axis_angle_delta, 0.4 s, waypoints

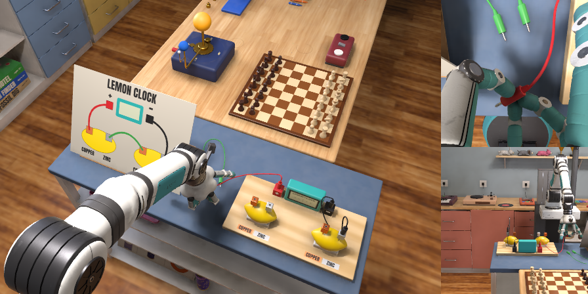R 668 20 75, 25 3 -97, -77 -59 -22, 9, tips 0 -13 131, 97 -31 142, 7 10 131, -7 10 131, -97 -31 142. Base. Camera 189 -261 1008, 55 26 -79, 42 -91 0

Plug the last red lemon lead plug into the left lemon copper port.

position: -0.5 -5.2 3.2; rotation: -0.28 -0.92 0.26 32.5; gripper: 0.0; thumb: 0.0 1.2 -1.0; index: -0.6 0.2 0.2; middle: -0.7 -1.0 -0.9; ring: 0.6 -1.0 -0.8; little: 0.4 0.1 0.2
base: 0.0 0.0 0.0
